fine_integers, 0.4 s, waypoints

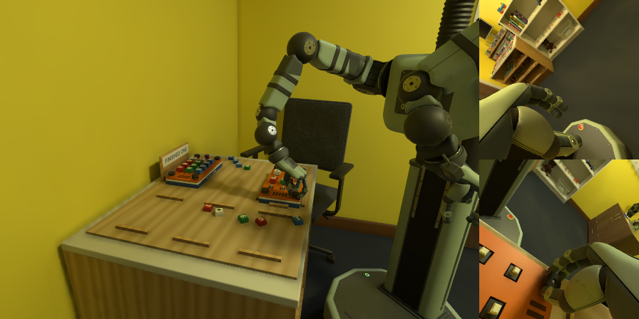R 430 -154 52, -1 0 -100, -48 88 1, 16, tips 13 26 104, 21 55 105, 5 55 105, -8 34 50. L 357 238 151, 1 0 -100, 86 -50 1, 35, tips 12 -15 104, 20 -63 105, 6 -63 105, -9 -34 56. Base. Camera 948 436 433, -45 -83 -33, -88 48 0
43002,-15424,5223,7700,-30322,-76,1620,1294,2644,10353,2093,5509,10511,461,5540,10499,-808,3363,4974,35747,23833,15121,27201,15601,101,3494,1232,-1535,10421,2034,-6268,10516,561,-6309,10523,-870,-3385,5551,0,0,0

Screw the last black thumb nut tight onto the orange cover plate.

43102,-15474,5361,1212,-31306,-26,120,1694,5544,8954,1793,3809,9911,461,3940,9799,-808,3462,4819,35786,23818,15126,27208,15603,112,3519,1245,-1519,10423,2035,-6249,10513,565,-6323,10525,-868,-3385,5561,2,7,-1
